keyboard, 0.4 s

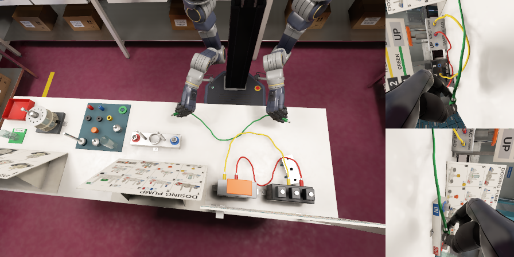R -156 863 381, -74 63 -22, 28 0 -96, 1, tips 15 36 124, 15 60 126, 7 45 63, -10 42 56, -22 42 51. L 297 867 338, 63 64 -45, 58 0 81, 0, tips 14 -38 125, 15 -61 126, 7 -45 62, -10 -42 56, -22 -41 51. Base. Camera 1810, -10 94 33, 99 10 0

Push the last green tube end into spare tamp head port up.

R> d28 r26 s31 q16 x1 thumb 1 6 -3 index 2 -6 -3 L> a6 r24 s30 e14 x1 thumb 1 -7 -4 index 1 7 -4 ring 0 -1 0
